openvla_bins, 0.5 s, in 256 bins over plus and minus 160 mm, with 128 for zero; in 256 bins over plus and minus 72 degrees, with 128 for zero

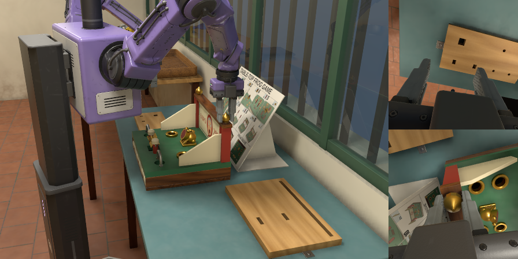R 98 -38 1230, -1 92 38, -98 8 -20, 27. L -190 -211 1764, 0 92 38, 32 36 -87, 69. Base. Camera 653, 0 -92 -38

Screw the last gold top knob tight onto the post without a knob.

126 129 127 128 61 100 104 128 128 128 128 128 128 187 128 128 128
